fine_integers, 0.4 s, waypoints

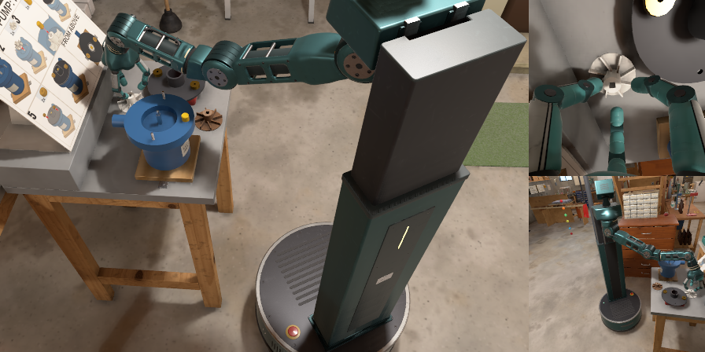R 565 415 68, -1 -1 -100, -95 -32 1, 42, tips 0 -29 152, 25 14 152, -26 15 153. Base. Camera -533 507 1050, 54 -25 -81, -42 -91 0
56476,41493,6776,25429,-18298,-22,4152,0,-2864,15203,2494,1440,15244,-2577,1488,15292,0,0,0

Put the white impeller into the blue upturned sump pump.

56841,42064,6776,25529,-18325,-17,4114,0,-2772,15199,2449,1397,15238,-2510,1424,15288,-15,0,-2
